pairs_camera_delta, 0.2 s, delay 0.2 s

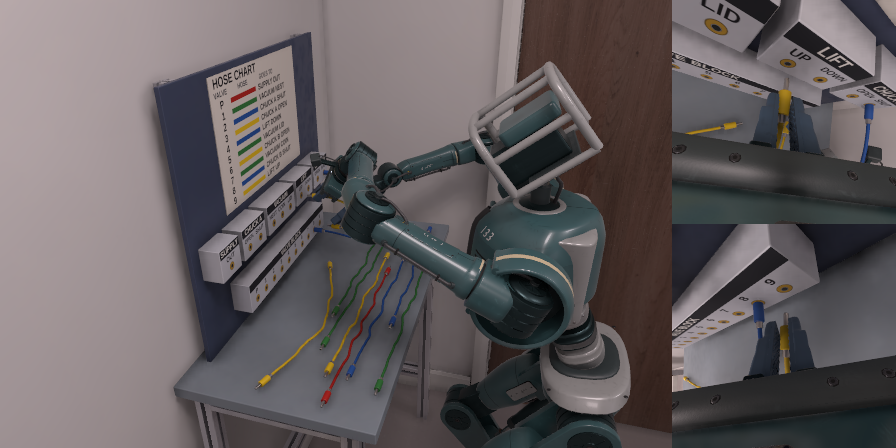R 1 -10 1605, -75 64 13, 25 10 96, 11. L -45 -80 1442, -50 38 78, 29 -77 56, 13. Base. Camera 1618, -5 -89 -44

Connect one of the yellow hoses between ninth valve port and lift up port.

R: position x=-20 y=-10 z=+12 rotation rx=+0.1 ry=-4.0 rz=+0.2 grip=-11 | L: position x=-20 y=+0 z=+5 rotation rx=+0.0 ry=+0.3 rz=+0.2 grip=-13 | base forward=+0 left=+0 turn_left=+0.0
